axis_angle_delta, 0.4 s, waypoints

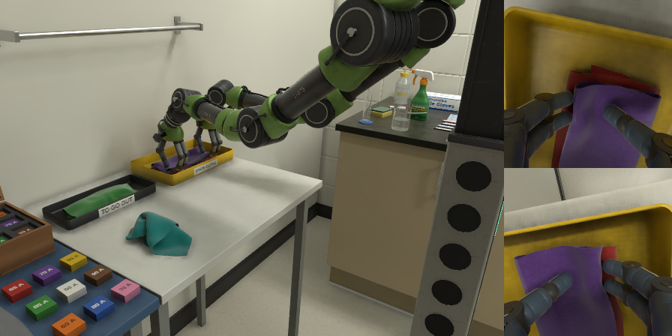R 764 -120 33, 1 0 -100, -99 10 -1, 32, tips 0 -25 146, 12 24 147, -12 24 147. L 767 59 34, 0 0 -100, 100 8 0, 31, tips 0 25 146, 12 -24 147, -12 -24 146. Base. Camera -179 1007 549, 51 -78 -37, -83 -56 2

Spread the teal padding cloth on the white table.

right position: -0.3 0.0 2.1; rotation: -0.04 -1.00 -0.01 2.6; gripper: 3.9; thumb: 0.0 -0.3 0.0; index: 0.0 0.4 0.0; middle: 0.0 0.4 0.0
left position: -0.3 0.0 2.1; rotation: -0.09 -1.00 0.00 2.8; gripper: 3.9; thumb: 0.0 0.4 0.0; index: 0.0 -0.4 0.0; middle: 0.0 -0.4 0.0
base: 0.0 0.0 0.0
